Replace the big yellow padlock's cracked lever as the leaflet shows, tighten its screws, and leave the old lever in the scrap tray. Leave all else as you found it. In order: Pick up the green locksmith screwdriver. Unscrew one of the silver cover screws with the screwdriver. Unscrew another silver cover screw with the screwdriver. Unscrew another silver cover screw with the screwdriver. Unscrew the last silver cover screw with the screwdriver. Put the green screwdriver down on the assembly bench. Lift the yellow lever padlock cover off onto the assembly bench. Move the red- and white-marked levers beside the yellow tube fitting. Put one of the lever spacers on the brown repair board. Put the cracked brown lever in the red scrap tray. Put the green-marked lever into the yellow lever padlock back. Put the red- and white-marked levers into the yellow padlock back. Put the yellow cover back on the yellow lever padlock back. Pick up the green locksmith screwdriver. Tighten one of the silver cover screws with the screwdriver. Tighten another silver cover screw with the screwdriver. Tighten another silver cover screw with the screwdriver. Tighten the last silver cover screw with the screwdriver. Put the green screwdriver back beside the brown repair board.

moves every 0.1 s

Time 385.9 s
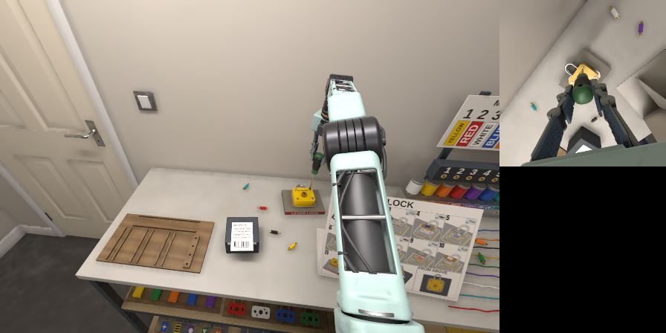C540 R569632423500600506570504429031e546558334

R499502500500553503500
R500502501500554503500
R500502501500554503500
R500502500500554503500
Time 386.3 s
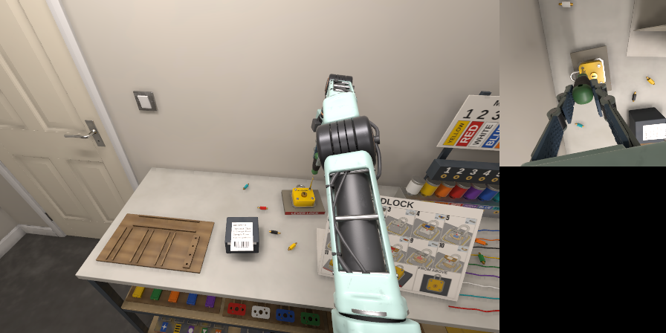C540 R568632423500600506497506400031e544558334

R500502500500555503500
R500502500500554503500
R500502500500554503500e492505504
R500502500500550503500
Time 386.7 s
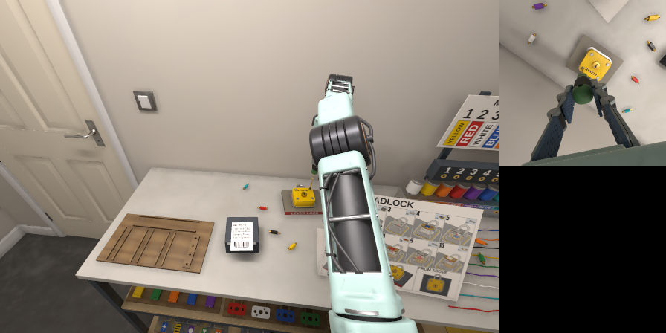C540 R568632423500600507425505435031e541559335

R500500500
R500498500499503500500
R500489500500495499500
R500481500500492499500
